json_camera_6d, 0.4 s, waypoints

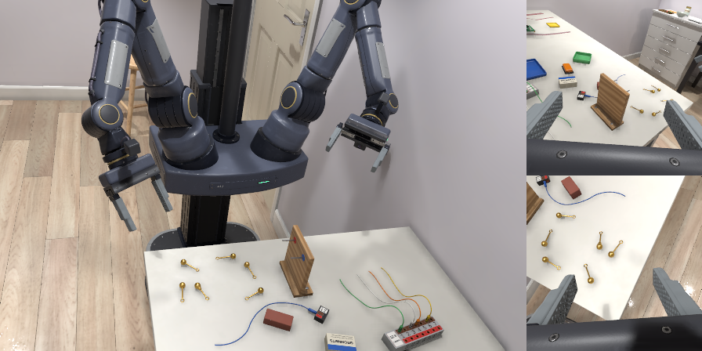R -242 85 998, 40 90 13, -68 40 -61, 82. L 217 -47 1146, -48 65 -59, -87 -43 23, 110. Camera 1608, 15 -81 -57
{"right": {"position": [-0.242, 0.085, 0.998], "rotation": [0.606, -0.158, -0.779, -0.685, 0.395, -0.612], "gripper": 0.082}, "left": {"position": [0.217, -0.047, 1.146], "rotation": [0.099, -0.628, -0.772, -0.873, -0.427, 0.235], "gripper": 0.110}}

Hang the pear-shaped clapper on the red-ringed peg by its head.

{"right": {"position": [-0.184, 0.166, 0.999], "rotation": [0.644, 0.109, -0.757, -0.730, 0.382, -0.566], "gripper": 0.062}, "left": {"position": [0.217, -0.047, 1.146], "rotation": [0.099, -0.629, -0.771, -0.873, -0.427, 0.236], "gripper": 0.110}}
